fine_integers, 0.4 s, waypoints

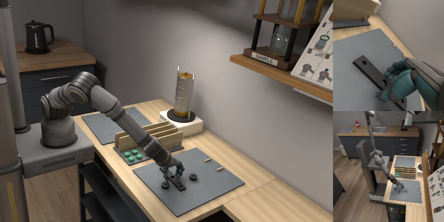R 402 -350 862, 6 -1 -100, 100 -5 6, 36, tips 13 14 104, 20 62 105, 6 62 105. Base. Camera -255 -1155 1663, 54 72 -44, 82 -56 8
40246,-34988,86189,22457,21273,628,3596,1277,1388,10444,1983,6242,10506,567,6247,10494,0,0,0

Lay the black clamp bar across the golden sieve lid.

40281,-34962,86066,22353,21387,622,1465,1272,1880,10448,1982,5609,10506,546,5502,10522,9,-4,0
